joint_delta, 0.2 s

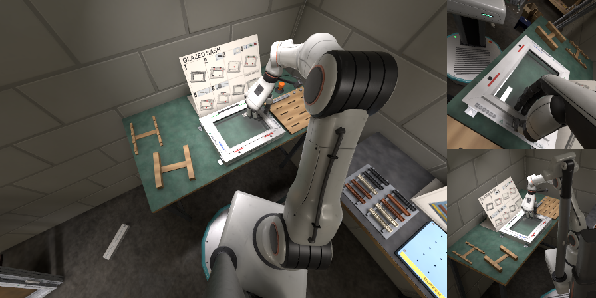R joints -16 32 88 -9 82 -152, 599 167 56, 27 -24 -93, -69 62 -36, 17, tips 22 48 176, 33 86 178, 9 86 177, -14 57 90, -30 56 81. Torso joints 470. Base. Camera 4 178 698, 46 15 -87, 32 -95 0

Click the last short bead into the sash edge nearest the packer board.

R513513481509530470485t501514497i499494498m499494498r500500496l501500497 B500500500
